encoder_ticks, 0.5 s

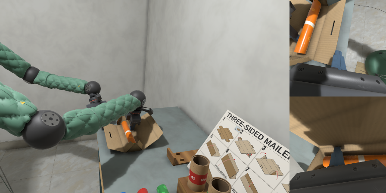R joints 51 26 -62 69 -114 77 -137, 894 -151 14, -1 26 -96, -15 -95 -26, 0. L joints 37 24 -57 93 -115 63 -54, 733 -91 40, 6 -59 -81, -97 14 -18, 0. Torso joints 816. Base. Camera 517 -1076 602, 40 84 -37, 91 -42 5
2632,2339,1340,2832,755,2926,489,0,2467,2327,1394,3105,736,2761,1439,0,816,0,0,2048

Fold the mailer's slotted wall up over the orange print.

2626,2333,1336,2815,753,2916,480,0,2473,2327,1407,3119,665,2690,1407,0,816,0,0,2048
